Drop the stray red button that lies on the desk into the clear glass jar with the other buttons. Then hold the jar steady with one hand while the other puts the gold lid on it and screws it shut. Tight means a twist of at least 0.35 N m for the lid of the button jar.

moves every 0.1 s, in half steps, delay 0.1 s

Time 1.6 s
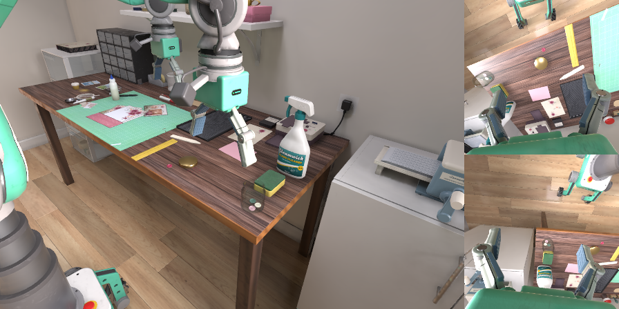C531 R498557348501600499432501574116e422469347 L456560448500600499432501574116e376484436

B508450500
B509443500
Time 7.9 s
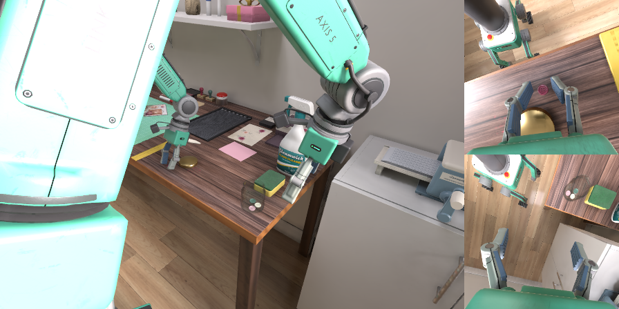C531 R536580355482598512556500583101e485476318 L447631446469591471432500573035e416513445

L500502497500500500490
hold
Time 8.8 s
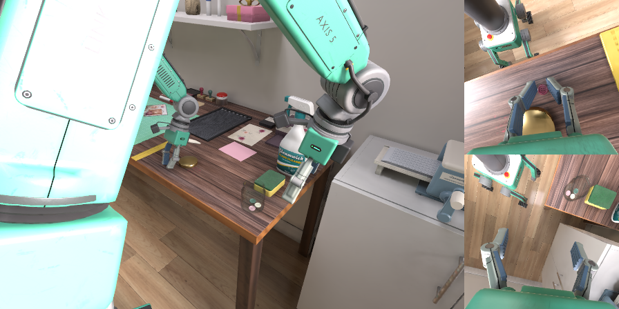C531 R537580355482598512556500583101e485476318 L447631446469591471432500573020e416514445

L498502499500500500494
hold
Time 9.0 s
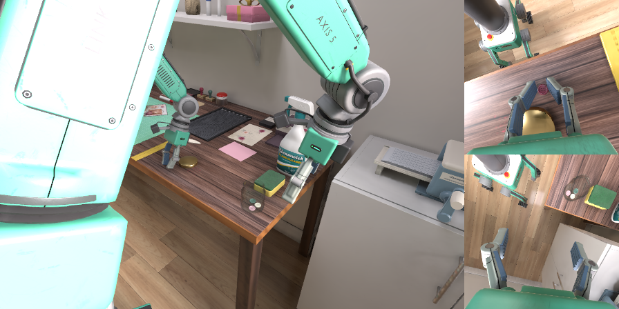C531 R537580355482598512556500583101e485476318 L447631446469591471432500573020e416514445

hold
R498502509502508501500 L501486496
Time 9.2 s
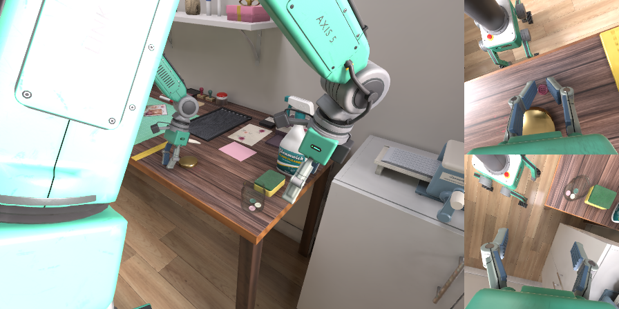C531 R537580355482598512556500583101e485476318 L447631446469591471432500573020e416514445

R495508519502516501500e516506502 L506464492
R492514529502522504500e522508502 L516432487500496500500
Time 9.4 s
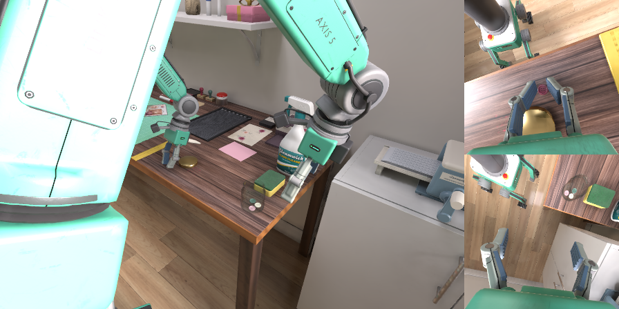C531 R536581357482597514561500580101e486476318 L448628446469591471432500573020e415511444

R493518538505528504500e520514511 L521410481500492500500
R492522545506532505500e515520522 L534406473500488500500
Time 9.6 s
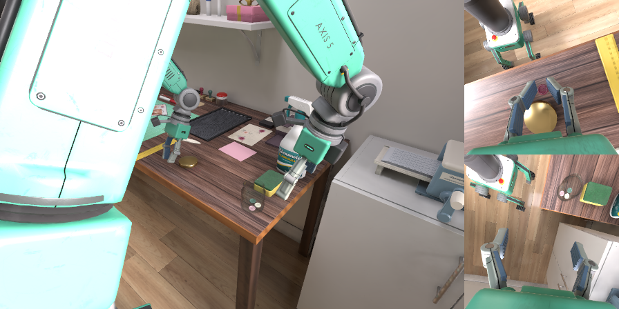C531 R536583360481597516566500575101e487476318 L449622445470591471431500572020e414509443

R490524548508530506500e512520527 L549418465500486500500
R492522545508526506500 L566444453499484502500
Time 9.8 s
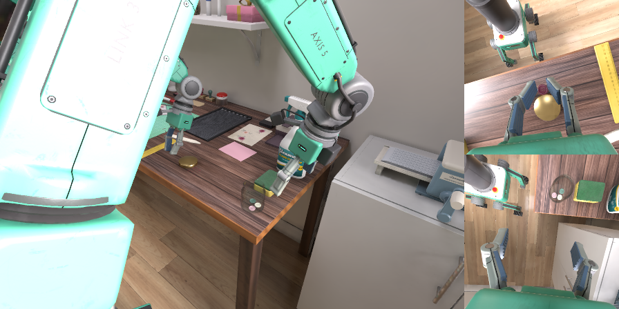C531 R535585365482596520575500567101e488478320 L453612442471591470427500569020e412503440

R493518538509520505500 L576468443499482502500
R493512528508514503500 L583486438500482500500
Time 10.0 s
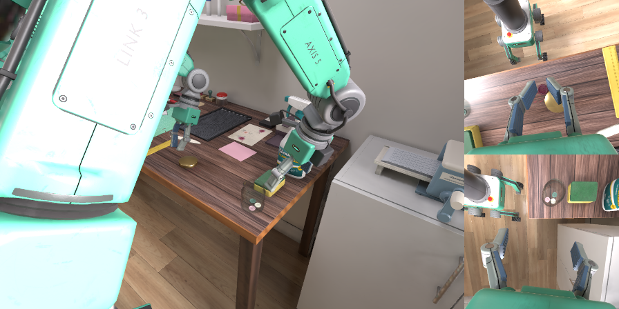C531 R534588370482595524580500560101e489480323 L461607437473591468423500564020e414500436

R496508517505510504500e520508501 L585494438498482499500
R497504510503506502500e523506493 L585498438498482499500
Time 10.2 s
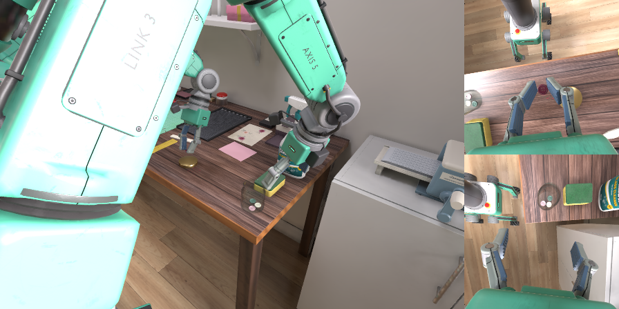C531 R534590374481594528583500555101e491481323 L472606428475590465418500558020e422502430

R499502504502504501500e520504491 L584498439500482497500
Re511502496 L583496438501482498500
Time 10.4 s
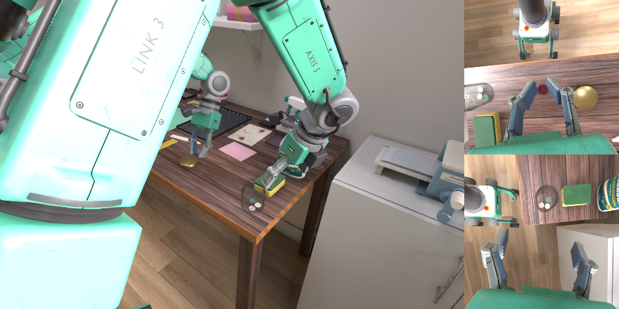C531 R533590374481594528584500554101e492481322 L479606424477590464416500554020e425504429

R498496499501500498500 L581496440501482498500
L584500439498482499500
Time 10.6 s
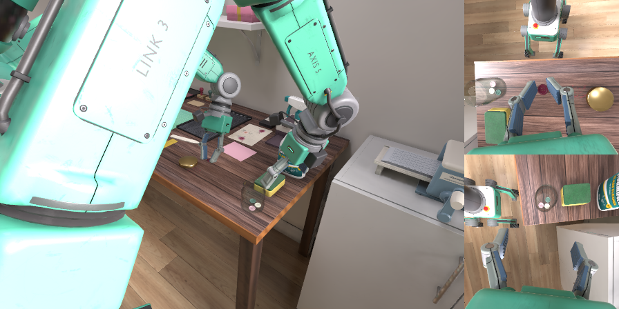C531 R534590374482594529584500554101e493481321 L490606415480591463411500547020e432508422

L583502441498482499500
L583504441500484500500
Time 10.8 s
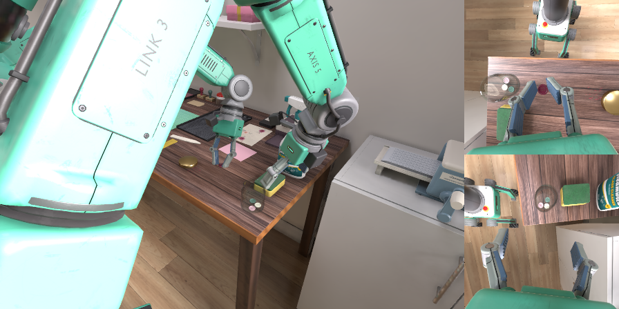C531 R534590374482594529584500554101e493481321 L500607409482590461409500541020e437512418

L580506441501486498500e542562472
L567508448500488497500e534562486
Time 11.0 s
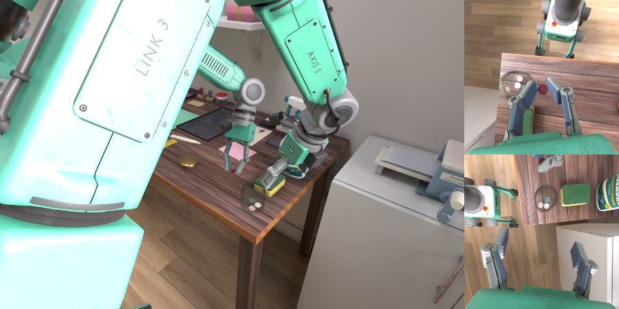C531 R534590374482594529584500554101e493481321 L509607402484591461407499536020e442518414

R497496500 L554506461500490497500e526558493
L537504473500492497500e521546493
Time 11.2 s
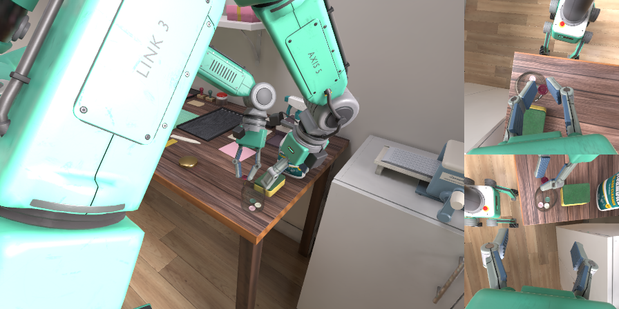C531 R534590374482594529584500554101e493481321 L514608399486591460406500533020e444521413

L525502482e515538494
L513500490
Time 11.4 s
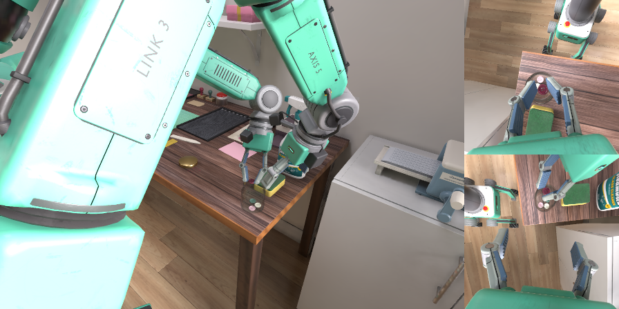C531 R534590374482594529584500554101e493481321 L518609396487591460405500531020e446527412

L505498497500498500500
hold
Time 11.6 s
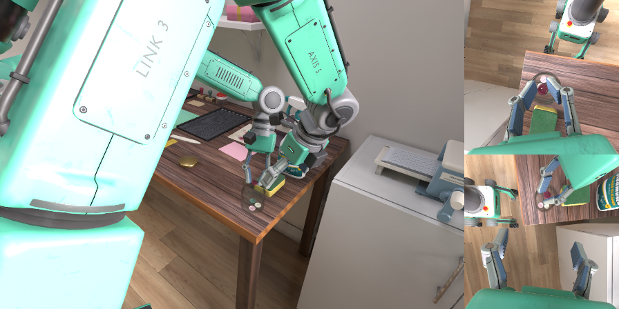C531 R534590374482594529584500554101e493481321 L519609395487591459405500530020e447528412

hold
L496498499
hold
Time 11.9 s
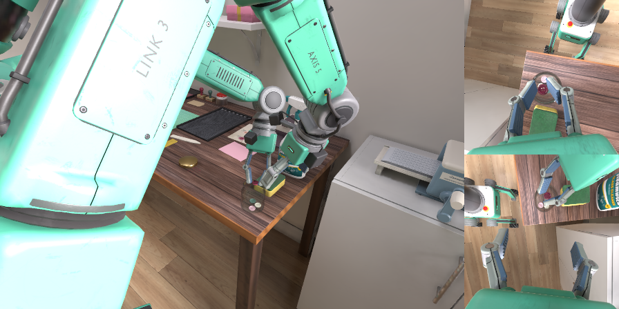C531 R534590374482594529584500554101e493481321 L519609395487591459405500530020e447528412

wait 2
R496496502 L494498501
hold
L494496501
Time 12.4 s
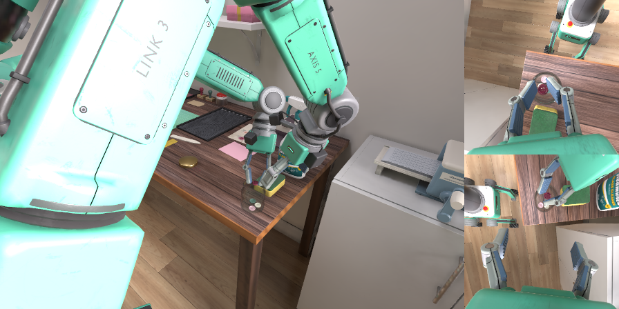C531 R534590375482594529584500554101e493481322 L519610395487590459405500530020e447528412

hold
hold
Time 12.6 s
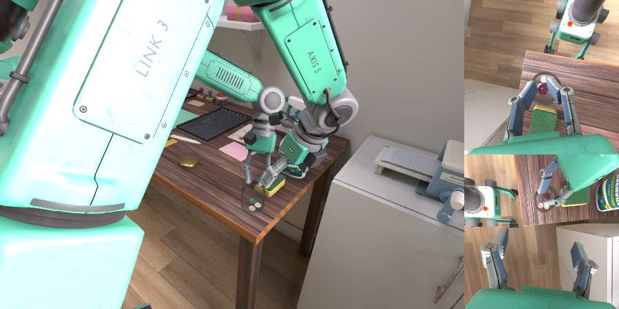C531 R534590375482594529584500554101e493481322 L519609395487591459405500530020e447528412

hold
L497498500500500500514
hold
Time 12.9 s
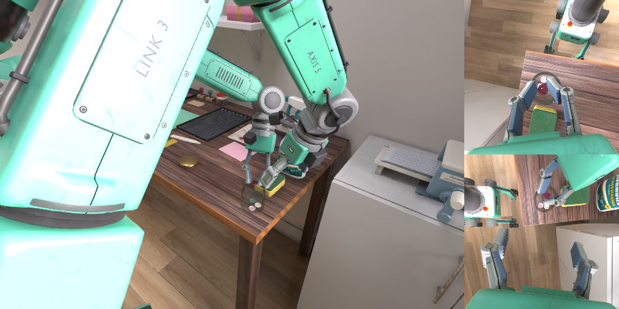C531 R534590375482594529584500554101e493481322 L519609395487591459405500530020e447528412

hold
hold
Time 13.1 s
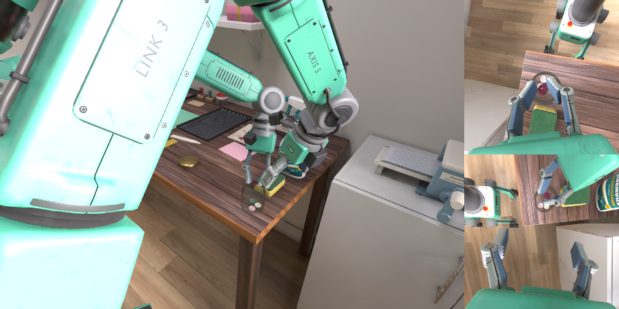C531 R534590375482594529584500554101e493481322 L519610395487590459405500530020e447528412

L496496499
hold
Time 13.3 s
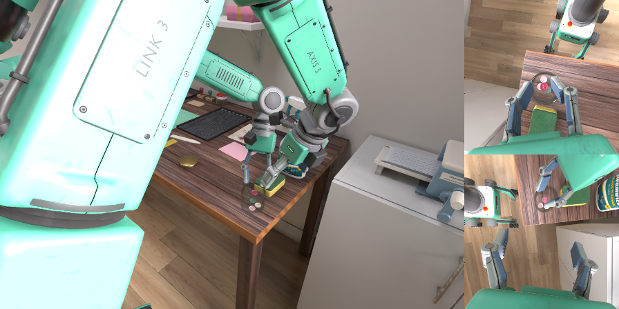C531 R534590375482594529584500554101e493481322 L519610395487590459405500530034e447528412

hold
hold
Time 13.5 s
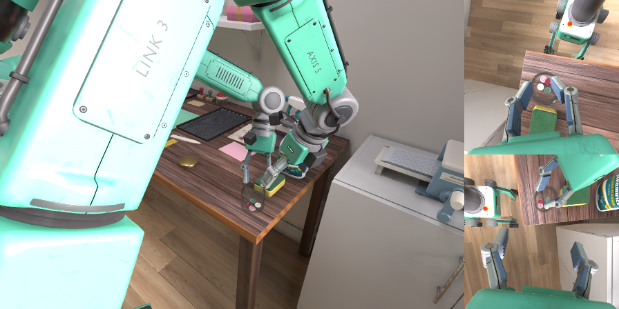C531 R534590375482594529584500554101e493481322 L519609395487590459405500530034e447528412

hold
R494502501505506504500 L482492516504498498540
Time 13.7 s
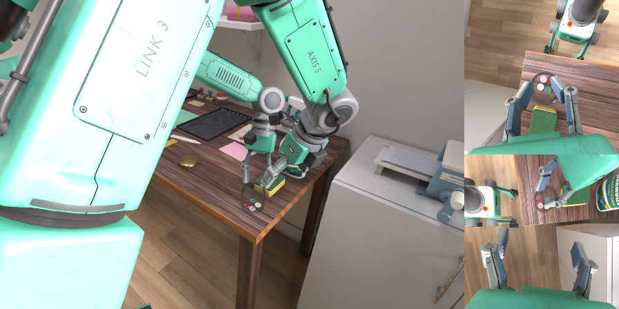C531 R534590375482594529584500554101e493481322 L519609395487590459405500530034e447528412

R492510501512512507500 L464488533507494498540
R482520503520516511500 L445484553510490497540
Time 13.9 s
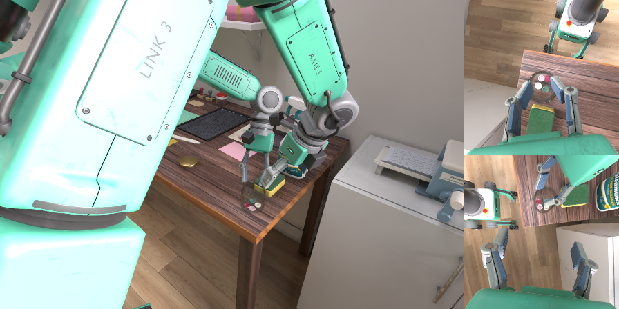C531 R533592375481592533586500550101e496481319 L516609399489592462404500528034e444523414

R474528510526520513500 L431486568512486497540
R468536518528522512500 L425488575514486496540
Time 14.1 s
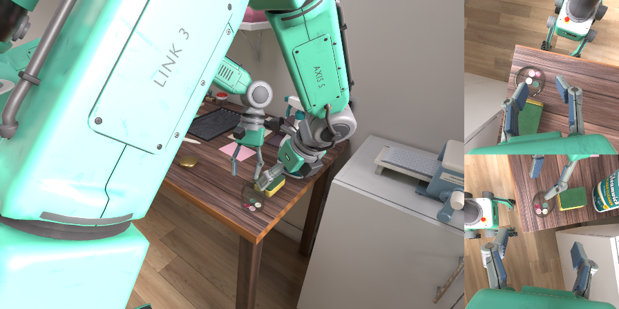C531 R531595376479588543590500544101e503481314 L509607406492593465403500523074e439515418

R463540524528522512500 L426492574512486497520
R467534522527516511500 L437496563511488499500
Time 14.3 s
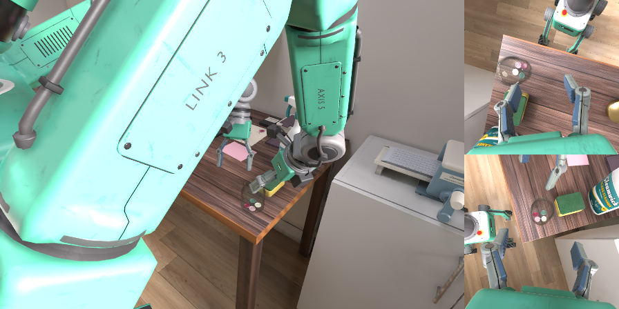C531 R527599379479582554593500537101e514485307 L501607414495595469402501518083e433508421

R474528520524512509500e617574427 L449498551510490500500
R474526520521512506500e624606415 L455498543510492500500e474482520
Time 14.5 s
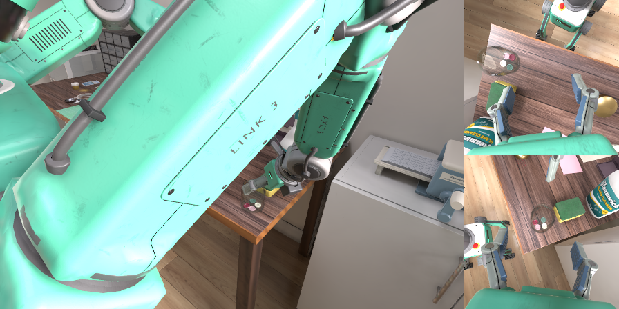C531 R525602380479577560594500533101e521488302 L497607418496596472401501515094e431506422

R468526521518508507500e637658392 L456498542508494499500e475484518
R480522515518508507500e621692384 L459498539507494501500e479486514
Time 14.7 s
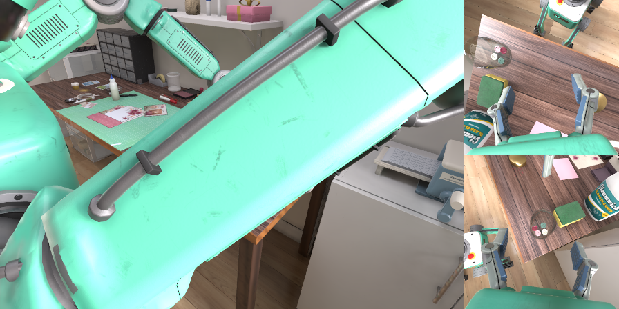C531 R521606383479572567596500529101e541508287 L491607424498597475401501512094e426502425

R493518512517508504500e580680410 L463496534507492501500
R493516515517510504500e542642447 L463496534507492501500
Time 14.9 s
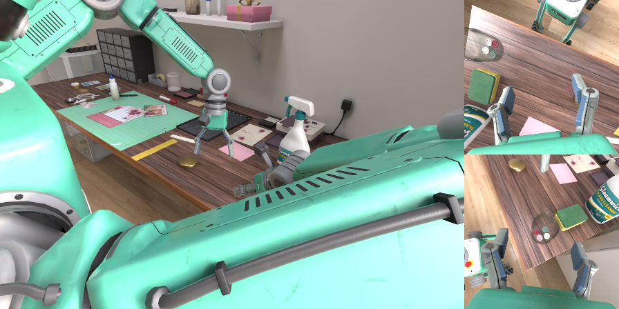C531 R521608384481567572597500526101e550528276 L488607428498598478400500509094e423500426

R488520521522510505500e524626470 L455498543508492499500
R489528530529512505500e514640476 L444498558511490499500
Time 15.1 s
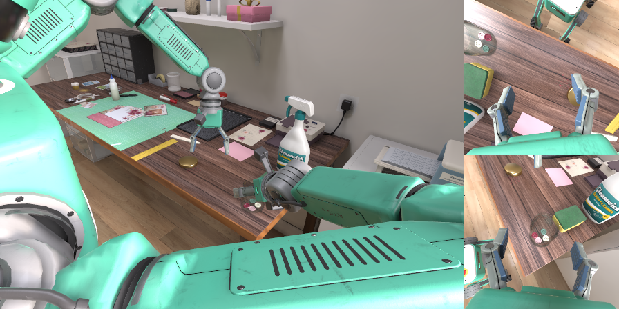C531 R520611386482562577597500522101e553541272 L483607432499598481400500506094e421498427

R492534532533512506500e503654474 L432498569513488500500e485492506
R496534530535514507500e488658473 L425502571513488500500e470482512
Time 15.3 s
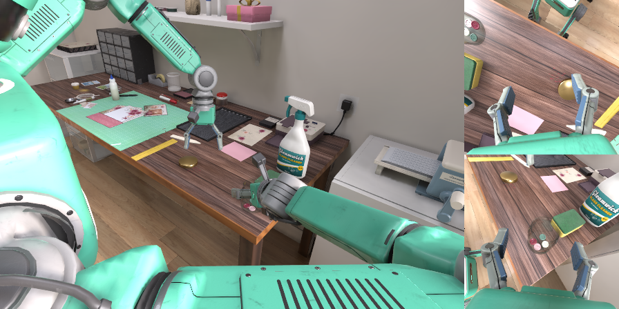C531 R519615390485552584598500518101e554556270 L477607439500599485400500501094e417495427

R498530529538514507500e474656474 L430512569514486501500e475490516
R497528526540512504500e460654473 L442542556514486501500
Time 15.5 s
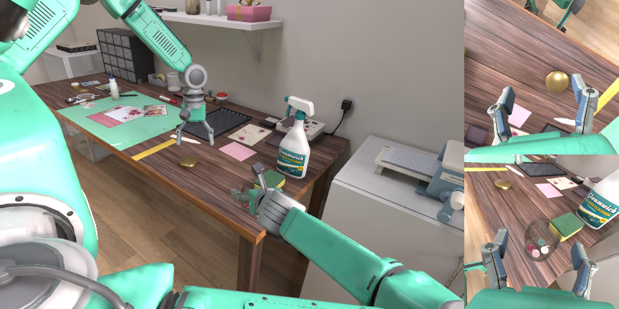C531 R519618393488540591599500513101e551572267 L469608447501600490400501496094e414493429

R495526522539510503500e449648474 L460568537514486501500
R496518515533508503500 L481572518512488502500
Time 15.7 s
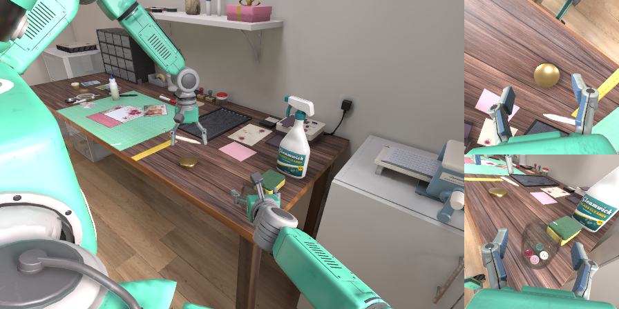C531 R519621396492527596600499509101e546587264 L465616452501600495400501491094e415496430

R497512508526506503500 L493558505509492502500
R496504505517506501500 L498540499507496501500
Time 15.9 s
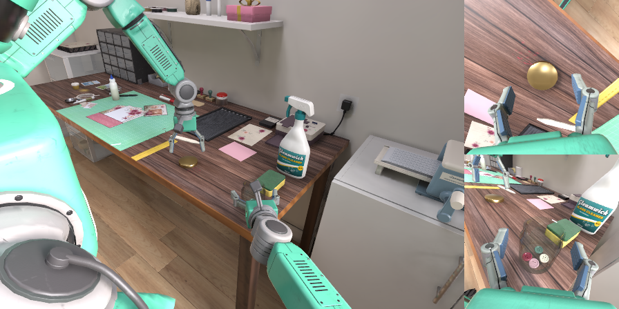C531 R520623396494518598600500507101e541598262 L464623452500600498401500488094e420499430

R495502503512504502500 L498526499
R495500503507502501500 L498514499
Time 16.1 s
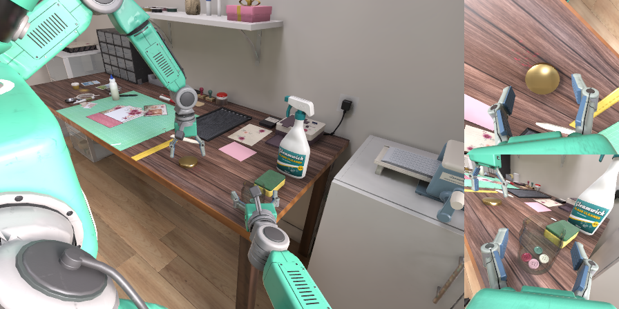C531 R519623397495514599600500505101e537603261 L464626452500600500401500487094e422501429

L499506502
hold
